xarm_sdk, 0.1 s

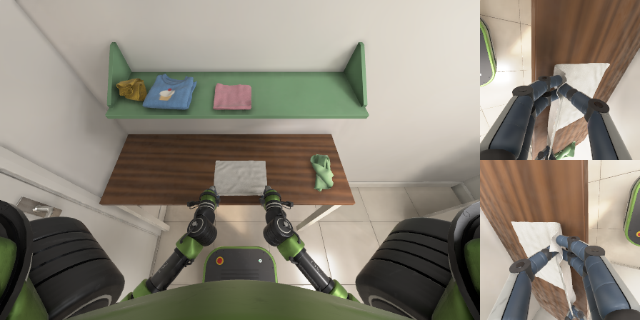R 383 -112 856, 52 7 -85, -85 8 -52, 0, tips 0 -7 146, 12 3 147, -12 1 147. L 382 112 855, 52 -6 -85, 85 7 52, 0, tips 0 5 145, 12 -5 147, -12 -3 146. Base. Camera 98 0 1617, 52 0 -85, 0 -100 0
right.set_servo_cartesian([382.5, -111.8, 855.9, -148.6, 5.5, -91.8])
right.set_gripper_position(0)
right.move_thumb(0.0, -7.2, 146.0)
right.move_index(11.5, 2.7, 147.3)
right.move_middle(-11.5, 1.2, 147.2)
left.set_servo_cartesian([382.4, 111.7, 855.3, 148.7, 5.2, 91.7])
left.set_gripper_position(0)
left.move_thumb(0.0, 5.0, 145.4)
left.move_index(11.5, -5.0, 147.0)
left.move_middle(-11.5, -2.5, 146.5)
base.move(0.0, 0.0, 0.0)

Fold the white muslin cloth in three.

right.set_servo_cartesian([403.5, -111.7, 863.4, -157.1, 5.2, -92.1])
right.set_gripper_position(3)
right.move_thumb(0.0, 17.6, 131.7)
right.move_index(11.5, -17.2, 136.6)
right.move_middle(-11.5, -17.7, 136.3)
left.set_servo_cartesian([402.7, 111.6, 862.8, 157.2, 5.0, 92.0])
left.move_thumb(0.0, -19.0, 131.1)
left.move_index(11.5, 15.5, 136.5)
left.move_middle(-11.5, 15.3, 137.1)
base.move(0.0, 0.2, 0.0)
